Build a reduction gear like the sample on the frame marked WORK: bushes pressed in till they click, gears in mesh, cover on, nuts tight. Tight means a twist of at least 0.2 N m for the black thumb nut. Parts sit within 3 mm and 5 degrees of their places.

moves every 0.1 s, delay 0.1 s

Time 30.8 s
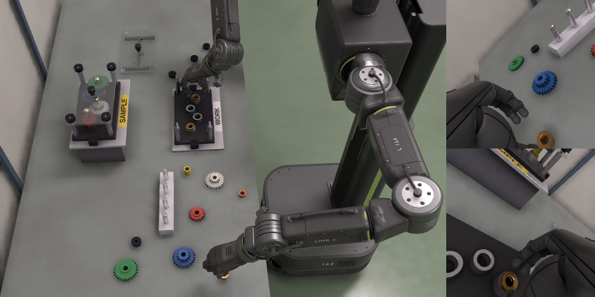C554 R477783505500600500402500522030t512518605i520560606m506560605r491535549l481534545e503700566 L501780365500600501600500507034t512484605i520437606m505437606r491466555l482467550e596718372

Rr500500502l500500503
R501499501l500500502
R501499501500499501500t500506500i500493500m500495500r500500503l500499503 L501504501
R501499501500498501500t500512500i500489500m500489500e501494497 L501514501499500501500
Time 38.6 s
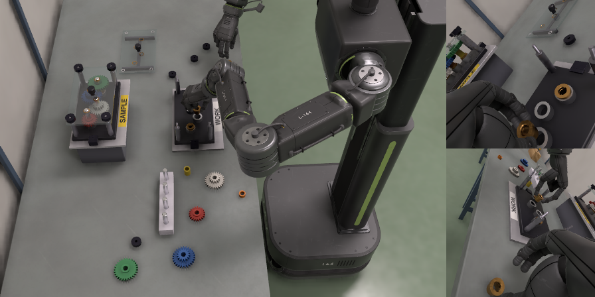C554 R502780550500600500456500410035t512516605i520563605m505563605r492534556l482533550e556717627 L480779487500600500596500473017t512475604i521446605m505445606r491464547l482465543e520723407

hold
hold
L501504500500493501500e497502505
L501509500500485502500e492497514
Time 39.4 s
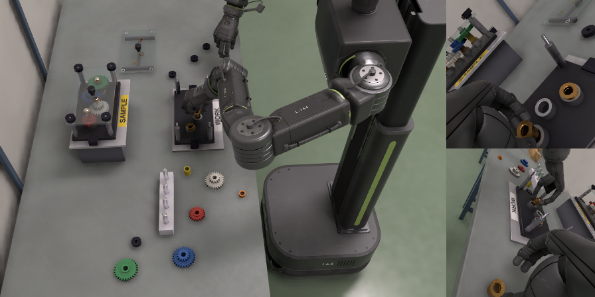C554 R503780550500600500456500410035t512516605i520563605m505563605r492534556l482533550e556716627 L480783487499600500600501494017t512475604i521446605m505445606r491464547l482465543e517722412

L500501499500514500500e504498493
L500501500500518500500
L501500501500520500500
L502500501500520500500
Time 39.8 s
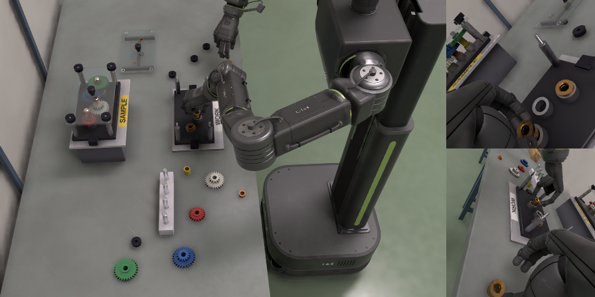C554 R503780550500600500456500410035t512516605i520563605m505563605r492534556l482533550e556716627 L479783487499600500598501481017t513476604i521446605m505446605r491464547l482465543e518721410

L503500500500520501500
L504500498500520500500
L503501497500520500500
L501501497501520500500e506493490
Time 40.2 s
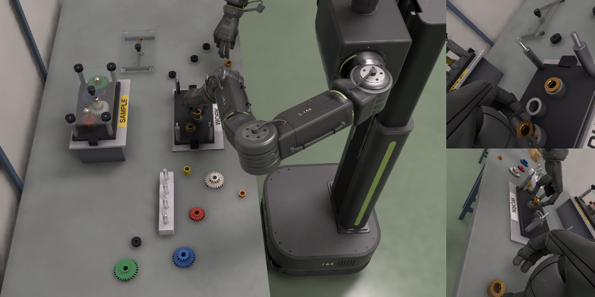C554 R503780550500600500456500410035t512516605i520563605m505563605r492534556l482533550e556716627 L480784487499600499590500456017t513476604i521446605m505446605r491464547l482465543e520720406

L500500498501520500500
L499500499501520500500
L500500499500520500500
L500500500500520500500
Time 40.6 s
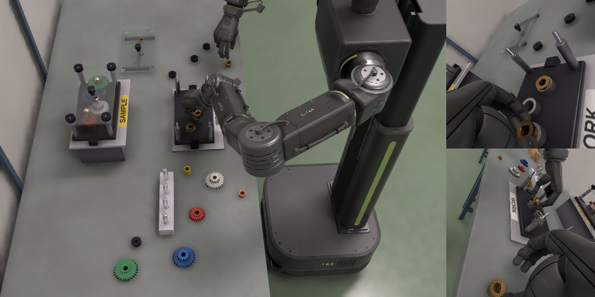C554 R503780550500600500456500410035t512516605i520563605m505563605r492534556l482533550e556717627 L480784487499600500579501439017t513476604i521446605m505446605r491464547l482465543e522718404

L502503500500520500500
L502504499500519500500
L502503499500513500500e499494502
Lt500487496m500505499
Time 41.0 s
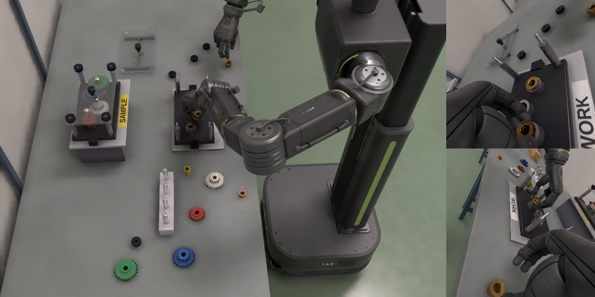C554 R503780550500600500456500410035t512516605i520563605m505563605r492534556l482533550e556717627 L480785487499600500564500423017t513476604i521446605m505446605r491464547l482465543e522715404

hold
hold
hold
L501499499t502491498i499506499m500505499
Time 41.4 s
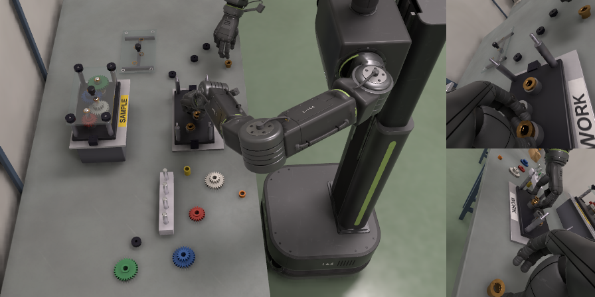C554 R503780550500600500456500410035t512516605i520563605m505563605r492534556l482533550e556717627 L480785487499600500561500421017t511475604i521446605m505445606r491464547l482465543e522714404

L501497499t501497499i500502499m500502499
L501495499t500501500i500499500m500499500
L501493500t500501500
L501494500t500502500i500498500m500498500
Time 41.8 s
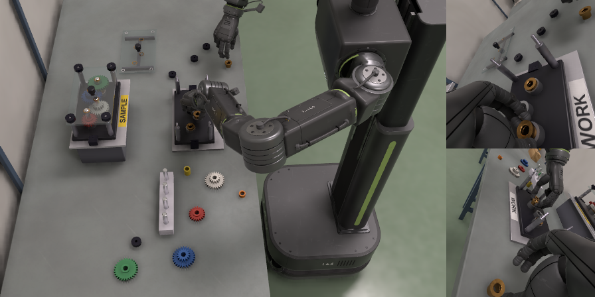C554 R502780550500600500456500410035t512516605i520563605m505563605r492534556l482533550e556717627 L480784487499600500561500421019t512477604i521445605m505444606r491464547l482465543e522714404

L500495500t500502500i500497500m500497500
L500497500t500506500i500494500m500494500r500501501l500500501
Lt501505500i499495500m500496500r500501504l500501503
Lr500501503
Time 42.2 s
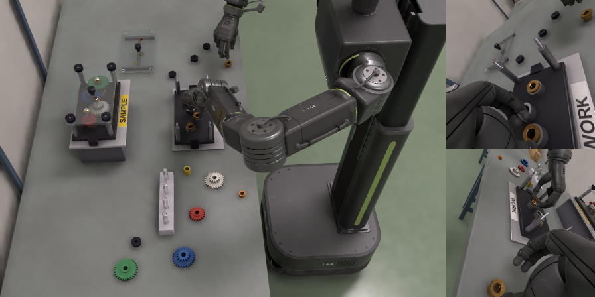C554 R503780550500600500456500410035t512516605i520563605m505563605r492534556l482533550e556717627 L480783487499600500561500421027t512480604i521441605m505440606r491465548l482465544e522713404

Lt501501500r501502503l501502503
Lr500501504l501501503
hold
R500505499 Lt500494500i500506500m500507499r500500504l500500503
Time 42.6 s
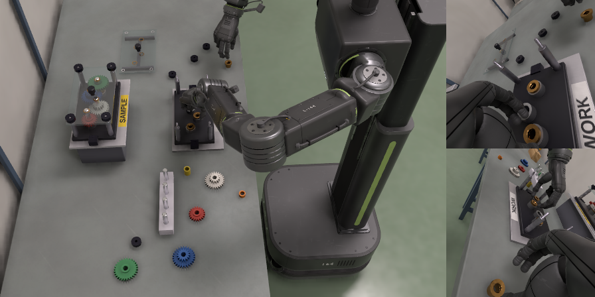C554 R503780550500600500456500410035t512516605i520563605m505563605r492534556l482533550e556717627 L480783487499600500561500421031t512482604i520439605m505439606r492467553l482467548e522713404

R500514499 L501499500501499500500t500488500i500512500m500512499
R500522499 L501499500501497500500t500488500i500512500m500512500
R501526499 Lt501489497i499506498m500506498r500500499
R501524500 L501500499500496500500t500499500i500503500m500501500r500499500
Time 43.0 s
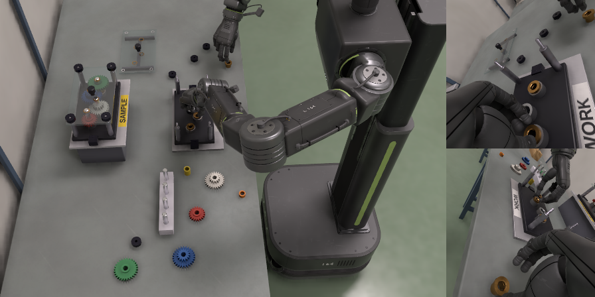C554 R502785549500600500456500410035t512516605i520563605m505563605r492534556l482533550e555717627 L479783487499600501562501422010t513472605i520450606m505450605r492466556l482467550e522713404

R501519500 Lt500499499i500502499m500502499
R501512500 L501500499500496500500t502483493i499510497m499510496r500500499l501500499
L501499499500496500500t500501500i500501500m500501500r500501500l501500500
L501500499t501495498i499502499m500502499
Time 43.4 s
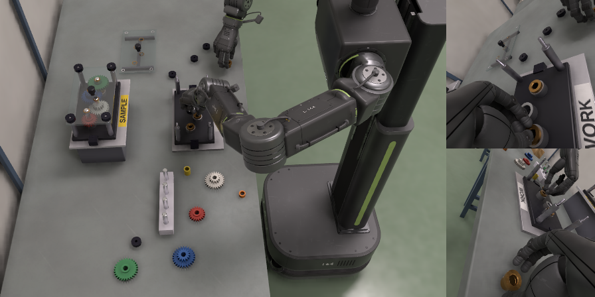C554 R502791550500600500456500410035t512516605i520563605m505563605r492534556l482533550e552718626 L479783487499600501565501424000t513463601i519455604m505455603r492466555l482467550e522714404

R501501499 L501502500t501493497i499504498m500502499r500500497l500500498
L501505500t500502501i500499500m500499501r500499500l499500500
R501500499 L501506500t501490496i499505498m500505498r500499499l500500499
L501507499t500497500i500502500m500501500r500500498l501500498
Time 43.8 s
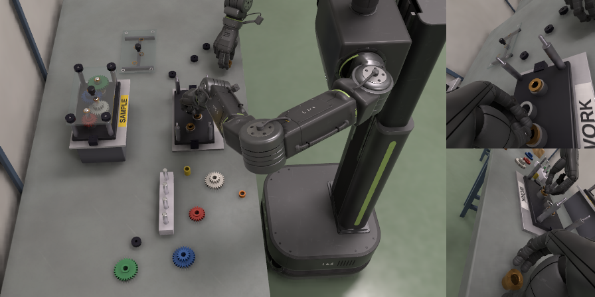C554 R502791550500600500456500410035t512516605i520563605m505563605r492534556l482533550e552718626 L479784487499600500567501426000t513464602i519454604m505455603r492466554l482467549e522715404

L502507499m500502499
L502509498t500505502i500499501m500498501r500500498
L502510498t499507502i501496502m500496502r500500503l500500502
L502511498i501495502r500499503
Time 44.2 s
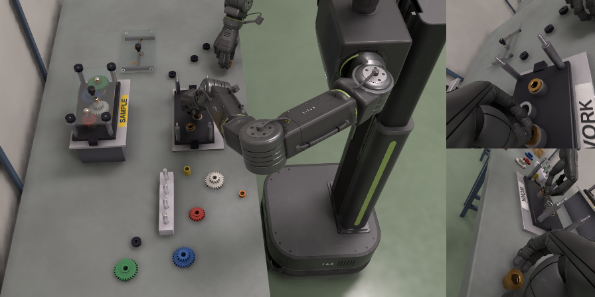C554 R502791550500600500456500410035t512516605i520563605m505563605r492534556l482533550e552718626 L479784488499600501567502426000t513464603i519456604m505456603r492466552l483467547e522715404

Lt500504502i501494503m500495503
L502508498t500504502i502493503r500500502l500500501e499499501
L502503497t500505502i502492503m501494503l500500501
L502499498t500506502i502491503m501494503
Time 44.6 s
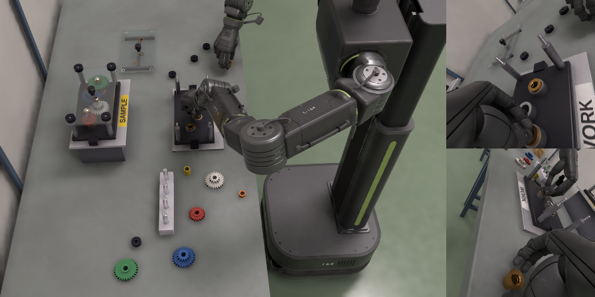C554 R502791550500600500456500410035t512516605i520563605m505563605r492534556l482533550e551718626 L479785487499600501567502426000t513466603i519456604m505455604r492466555l482467549e522716404

L502494498t500507502i502490503m501494503
L502491499t500508502i502490503m501494503
Lt500505501i501496501
Lt500499499i499503499m500501499
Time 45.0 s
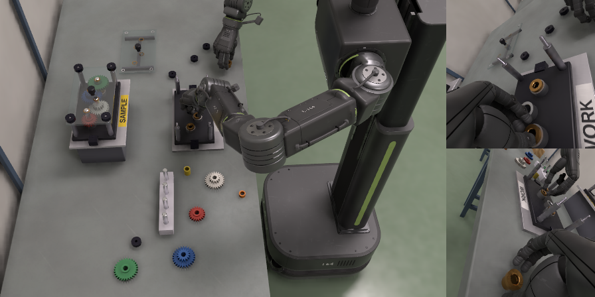C554 R502791549500600500456500410035t512516605i520563605m505563605r492534556l482533550e552718626 L479783487499600501567501426011t513472605i521446607m506449607r492466556l482467550e522714404

Li499505498m499503498
hold
Lt500499500i500503499
Rt500505500i500497500m500497500 L501498499500499500500t500503500i500497500m500497500
R501499499500501500500t500507500i500495500m500495500 L501489498500494500500t500509500i500492500m500492500
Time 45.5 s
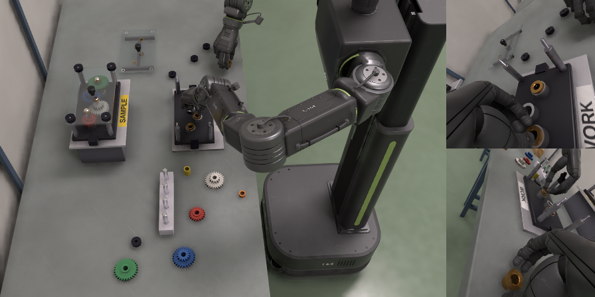C554 R502791550500600500456500410035t512516605i520563605m505563605r492534556l482533550e552718626 L479782487500600500567501426006t513470604i520451605m505451605r492466556l482467550e522713404

R501499499500502500500 L499478495500489500500t500508500m500492500
R501499500500503500500t500506500i500495500m500495500 L496468485500486500500
R501499500500503500500t500505500i500495500m500495500 L491464473500484500500
R501500499500503500500t500505500i500495500m500495500 L487468460500483500500
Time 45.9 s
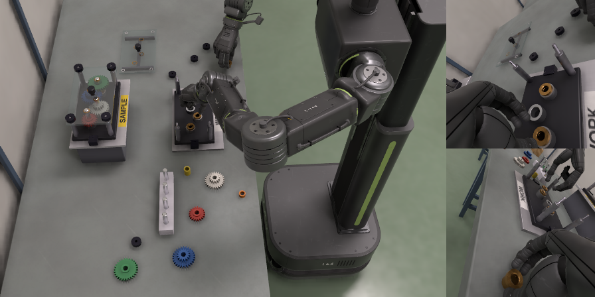C554 R502791550500600500455500411023t512522605i520558605m505558605r492534556l482533550e552718626 L479777486500600500574501432021t512478604i520444605m505444605r492466556l482467550e523711402

R501500499500503500500t500501500i499500500m500495500 L484474451500483500500e523486476
R501500499501504500500t501505498i499498499m500499499r500500499 L482481446500483500500
R501499499501504500500t501510497i499497499m500498498r500500498l500500499 L481486445499483500500
R501495500500505500500t501513496i499495499m500497498r500500497l501500498 L481489444499483500500
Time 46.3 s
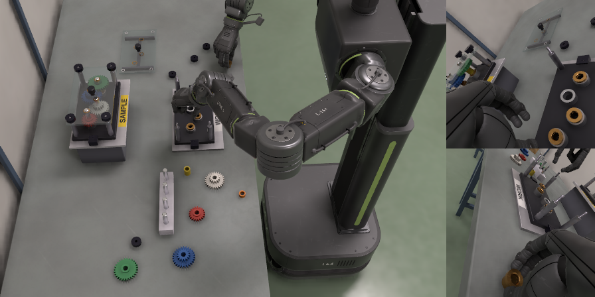C554 R502791550500600500451500413019t512524605i520556605m505555605r492534555l482533550e552719626 L473767469499600501586501450022t513478604i520443605m505443605r492466556l482467550e533706393

R501489500500506500500t501511497m500495498 L481491444500483500500
R501477499500507500500i499494498r500500498l501500498 L481493443500483500500
R500464497500508500500r500500498l501500498 L481495444500483500500e518499486
R498452493500508500500r500500498 L481499444499483500500
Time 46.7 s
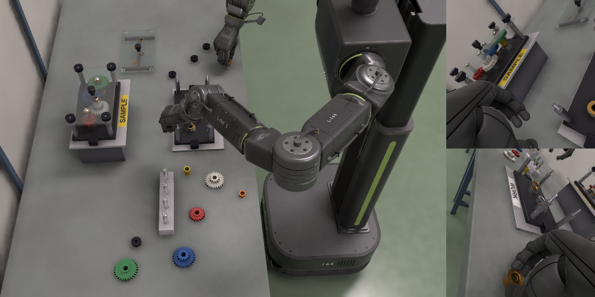C554 R502787549500600500445500417017t512526604i520556605m505555605r492534553l483533548e555718627 L467764450500600501595501467022t513478604i520443605m505443605r492466556l482467550e540707386

R494444487500508500500t501511497r500500498l500500498 L482504447499484500500
R488445476500508500500r500500498l500500498 L487510458499486500500
R482452465500508500500r500500498 L492514473500488500500
R476465454500508500500r500500498l500500498 L496511486
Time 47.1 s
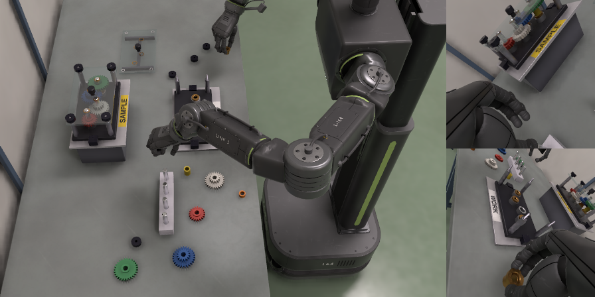C554 R500772546500600500438500421017t512526604i520556605m505555605r492534551l483533546e554715626 L462765435500600500599500483022t513478604i520443605m505443605r492466556l482467550e543707384

R473477447500508500500
R471488443500508501500
R471496441499508501500r499501499l500501499 L501500500
R470502440499508501500
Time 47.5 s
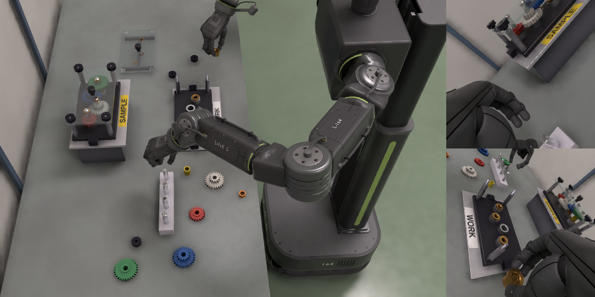C554 R492762530501600501431501427017t512526604i520556605m505555605r492534549l482533544e534708616 L460768432500600500599500489022t513478604i520443605m505443605r492466556l482467550e543709384

R470506440499508501500e446495444
R470512442499508501500e452499442
R472519444499508501500r500501499l500501500
R476529453499508501500
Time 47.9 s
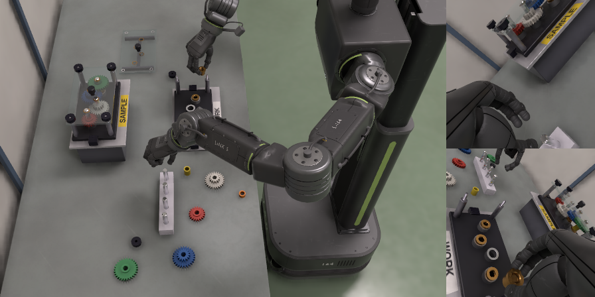C554 R480764508501600500424501435017t512526604i520555605m505555605r491534548l482534543e512706593 L460768432500600500599500489022t513478604i520443605m505443605r492466556l482467550e543708384

R481537463500508501500
R489537477500507501500
R495532489500506501500
R499520497
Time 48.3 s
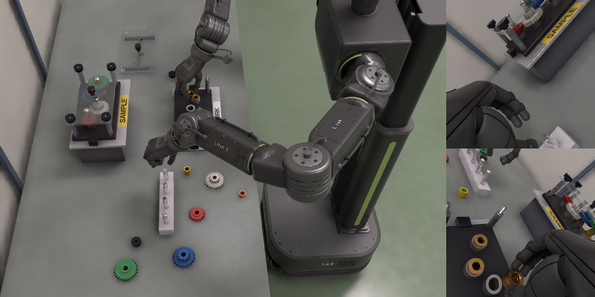C554 R475774496501600501419501441017t512526604i520556605m505555605r492535547l482535543e506711582 L460768431500600500599500489022t513478604i520443605m505443605r492466556l482467550e543708384

hold
R501503501
R501501501499500501500
hold
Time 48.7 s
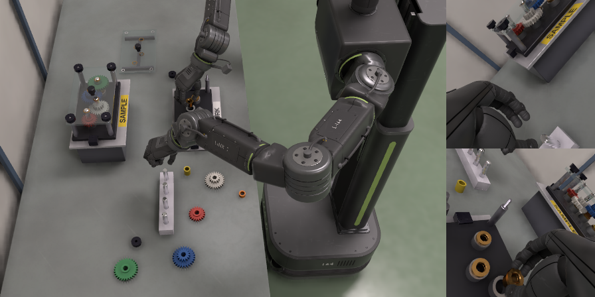C554 R474779495501600500417501444017t512526604i520555605m505555605r492535547l482535543e505715580 L461768432500600500599500489022t513478604i520443605m505443605r492466556l482467550e543708384

R501500501
hold
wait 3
R501499502 L501499502499499500500
L502499503
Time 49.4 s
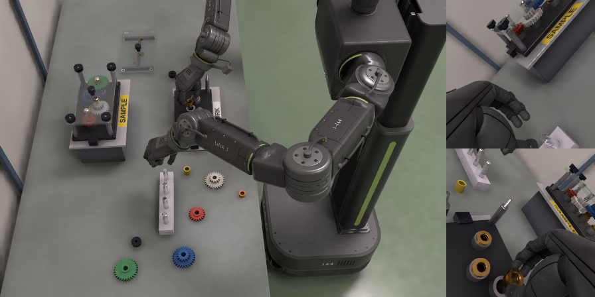C554 R474779495500600500417500444017t512526604i520555605m505555605r492535547l482535543e506715581 L460768432500600501599500489022t513478604i520443605m505443605r492466556l482467550e543708384

hold
L501499502500500500500
R501500501
L501499500
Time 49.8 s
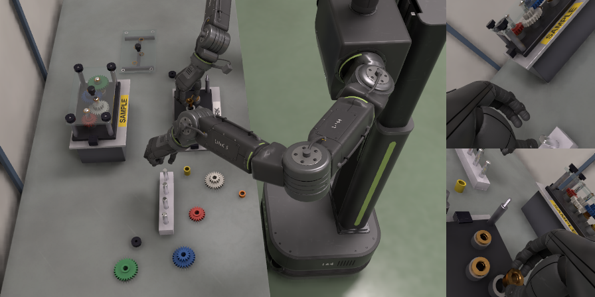C554 R474779495500600499417500444017t512526604i520555605m505555605r492535547l482535543e506715581 L461768432500600500600500490022t513478604i520443605m505443605r492466556l482467550e543708384

hold
R501501501500496500500
R502505501500488500500
R502508501501481500500e502498503 Le498501501
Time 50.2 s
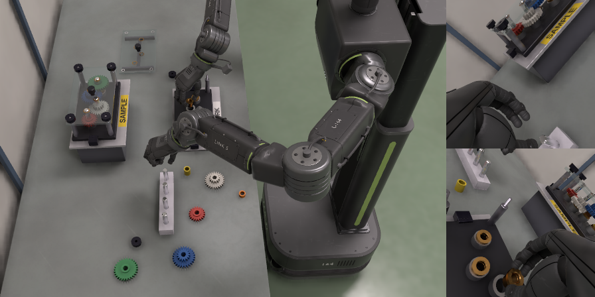C554 R474780495500600500419500442017t512526604i520555605m505555605r492535547l482535543e506715582 L461768432500600500599500490022t513478604i520443605m505443605r492466556l482467550e543708384

R502509501500478500500e501495502
R501507501500484500500e501497502
R502504500500497500500e499502498
R501502500500509500500e499507498
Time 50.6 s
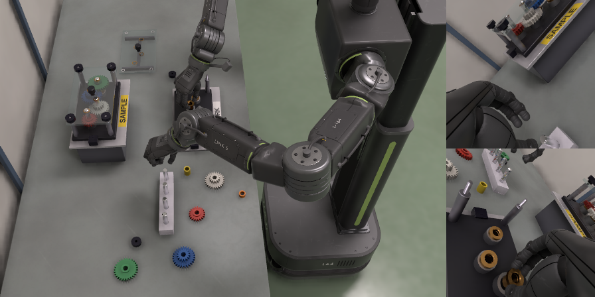C554 R474783495500600500432500426017t512526604i520555605m505555605r492535547l482535543e506715582 L461768432500600500599500490022t513478604i520443605m505443605r492466556l482467550e543709384

R500500500500517500500
R499501501500520501500
R500500502500520501500
R501500502500520501500
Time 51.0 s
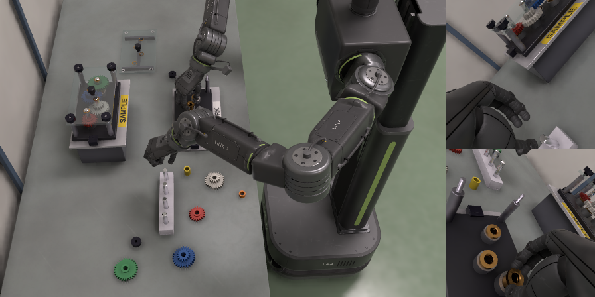C554 R474783495500600500422501437017t512526604i520555605m505555605r492535547l482535543e506716581 L461768432500600500599500490022t513478604i520443605m505443605r492466556l482467550e543709384

R503500502500520500500e497505492
R503501501500520500500
R503500500500520500500
R502501499500520500500e495504486 L501500501
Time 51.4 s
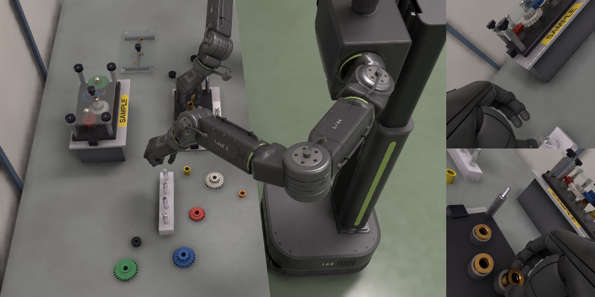C554 R474783496500600500410500456017t512526604i520556605m505555605r492535547l482535543e505718579 L461768432500600500599500490022t513478604i520443605m505443605r492466556l482467550e543708384

R501501499500520500500e494498482
R500501499500520500500e494494481
R500500500500520500500e494488479 Le499499501
R500501500500520501500e494487477
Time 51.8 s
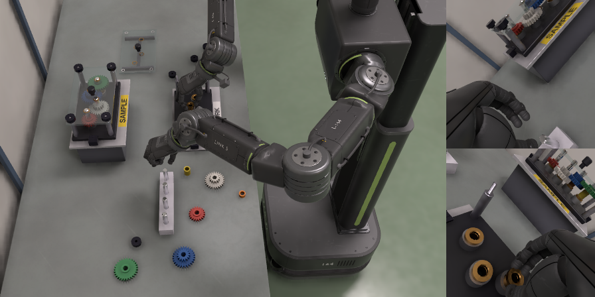C554 R474784495501600500402501481017t512526604i520556605m505555605r492535547l482535543e503718572 L461768432500600500599500490022t513478604i520443605m505443605r492466556l482467550e543709384

R501503501500520501500e495485477
R501503501500517501500
Re498493487
R501501501
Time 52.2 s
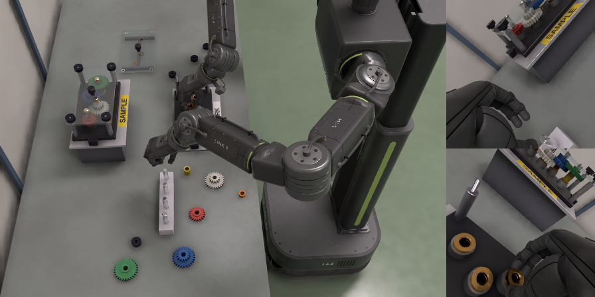C554 R474785495500600499400500501017t512526604i520556605m505555605r492535547l482535543e502714567 L461768432500600500599500490022t513478604i520443605m505443605r492466556l482467550e543708384

hold
hold
R501499501
Rt501508498i500496499r500501500
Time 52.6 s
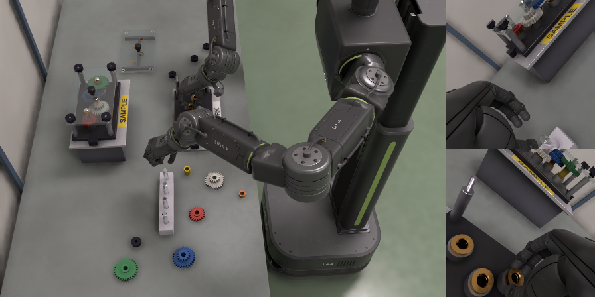C554 R474785495500600500400500504017t512526604i520556605m505555605r492535547l482535543e501713565 L461768432500600500599500490022t513478604i520443605m505443605r492466556l482467550e543709384

R501498501t500503500i500499500m500498500e500495499
R501497501t500499500i500501500m500501500r500499500e500491498
R501495501t500499500i500502500m500502500r500499500e500489496
R501494501t500499500i500502500m500502500e500489495
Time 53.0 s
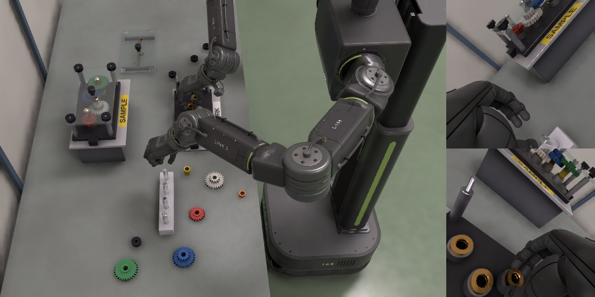C554 R474785495500600500400500504020t512524605i520557605m505556605r492535547l482535543e501711565 L461768432500600500599500490022t513478604i520443605m505443605r492466556l482467550e543708384

R500494501t500498500i500503500m500503500e500489494
R499496501t500494500i500504500m500504500r500500501l500500501e501487496
R499497501i500503500m500503500l500499503e501491497
Rt501496500r500499505
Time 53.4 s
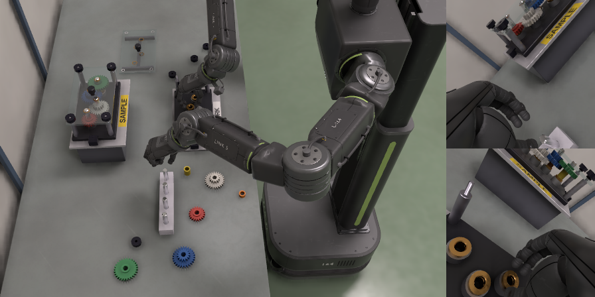C554 R474783495500600500400500504025t512522605i520559605m505559605r492535548l482535543e502708564 L461768432500600500599500490022t513478604i520443605m505443605r492466556l482467550e543708384

Rr500499504l500499505
hold
Rt500499500r500500502l501499503
Rr500500502l500500501
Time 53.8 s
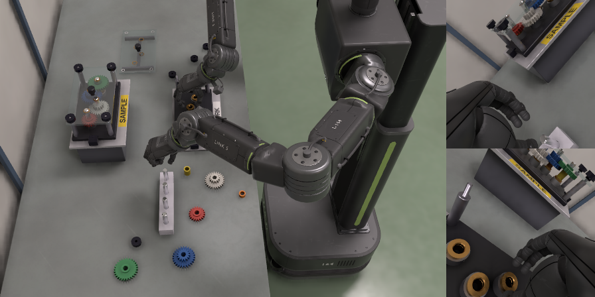C554 R474783495500600500400500504030t513518605i520561605m505561605r492534552l482533548e502707563 L461768432500600500599500490022t513478604i520443605m505443605r492466556l482467550e543709384

Rt500507500i500495500m500494500r500500503l501500501 L501505501
R501499501500498500500t500513500i500489500m500489500e500496498 L502514502
R501499501500497500500i500489500m500488500e501491497 L502522502
R501499501500497500500t501506499i499497500m500497499e501490497 L501526502
